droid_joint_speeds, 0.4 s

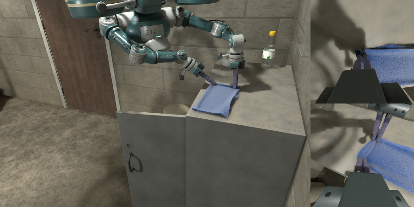R joints 62 -16 -101 72 30 -39 48, 301 265 919, 33 68 -65, 90 -43 0, 3. L joints 58 54 -60 79 68 -87 60, 391 338 918, 6 4 -100, 64 -76 1, 7. Torso joints 609. Camera 1237 -397 1435, -82 29 -49, 36 93 -7

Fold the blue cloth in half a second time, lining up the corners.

[0.04, 0.00, 0.03, 0.03, 0.05, -0.05, -0.01, 1.00, 0.04, -0.01, 0.01, 0.00, 0.01, -0.05, 0.00, 0.95, 0.000]
